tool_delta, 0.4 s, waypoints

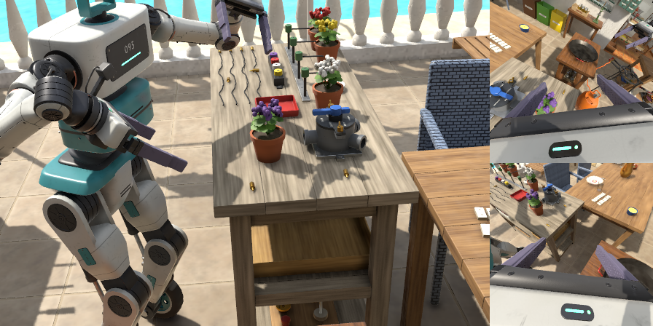R -194 590 1071, 59 66 46, 54 9 -83, 128. L -20 569 1609, 13 56 -82, -79 -44 -42, 128. Base. Camera 932, -3 51 86, 100 5 0

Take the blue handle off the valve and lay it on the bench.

R500500500 L525384594535479472500 B500500500
